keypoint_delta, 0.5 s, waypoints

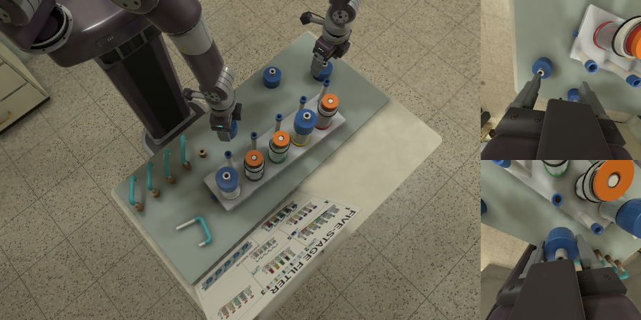R -72 840 386, 1 100 0, -14 0 -99, 59. L 215 856 595, -1 100 0, -70 -1 -71, 77. Base. Camera 1854, -4 95 32, 100 4 0

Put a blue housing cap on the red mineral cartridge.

R540459452443500475553499525 L520559555548501477455499528 B500500500
